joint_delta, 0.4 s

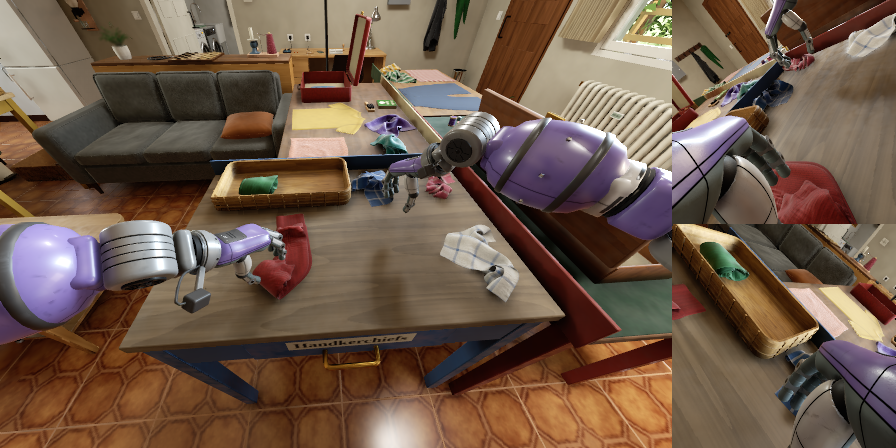R joints 105 52 -77 93 70 -56 19, 611 -200 908, 0 0 -100, 91 42 0, 52, tips 15 13 124, 21 80 125, 4 81 125, -13 81 121. L joints 108 65 -98 129 44 -38 42, 460 111 875, 14 -12 -98, -73 66 -18, 52, tips 15 -14 124, 21 -80 126, 4 -80 125, -13 -81 122. Torso joints 385. Base. Head -5 45. Camera 182 -7 1267, 70 -6 -71, -9 -100 0

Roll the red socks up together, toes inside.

R500500500500499500501501t500500500i500500500r500500501 L400535526507338572579501t500500500i500500500m500500500r500500500 B500500500 E500501
